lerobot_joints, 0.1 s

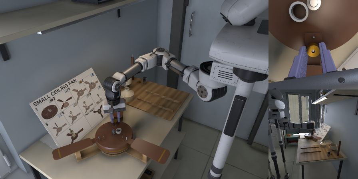R joints 29 94 -92 113 -87 87 -50, 646 213 893, 0 0 -100, 72 69 0, 24. Torso joints 631. Base. Camera 103 836 1624, 46 -69 -55, -84 -54 -2
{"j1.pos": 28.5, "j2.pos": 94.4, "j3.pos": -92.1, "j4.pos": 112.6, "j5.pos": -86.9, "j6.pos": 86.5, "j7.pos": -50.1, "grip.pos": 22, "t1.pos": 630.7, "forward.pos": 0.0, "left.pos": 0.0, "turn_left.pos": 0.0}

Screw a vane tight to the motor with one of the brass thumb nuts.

{"j1.pos": 28.8, "j2.pos": 93.9, "j3.pos": -92.4, "j4.pos": 113.0, "j5.pos": -87.7, "j6.pos": 86.2, "j7.pos": -19.1, "grip.pos": 0, "t1.pos": 634.6, "forward.pos": 0.0, "left.pos": -0.1, "turn_left.pos": 0.0}
